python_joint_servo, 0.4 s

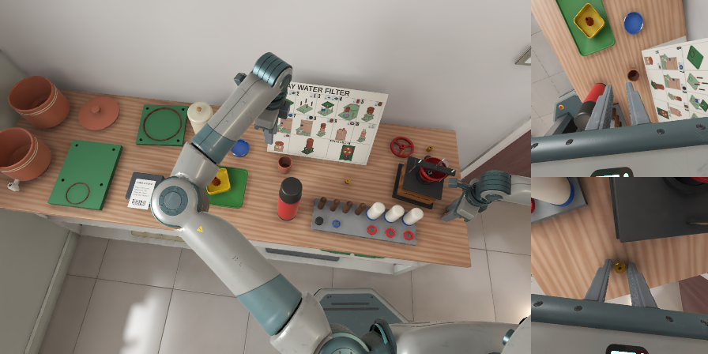R joints 79 54 -101 123 73 -77 16, 480 -267 713, 0 0 -100, 82 -57 0, 31. L joints 100 50 -83 91 97 -104 -68, 632 356 1000, 0 0 -100, 94 -33 0, 25. Torso joints 606. Base. Camera 140 375 1827, 40 0 -92, -1 -100 0
right.servo_j([1.375, 0.937, -1.769, 2.138, 1.271, -1.337, 0.279])
right.gripper.move(0.031)
left.servo_j([1.740, 0.879, -1.452, 1.589, 1.685, -1.816, -1.181])
left.gripper.move(0.025)
torso.move(0.606)
base.move(0.000, 0.000, 0.000)

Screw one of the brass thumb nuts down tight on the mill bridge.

right.servo_j([1.375, 0.936, -1.767, 2.135, 1.273, -1.338, 0.285])
right.gripper.move(0.000)
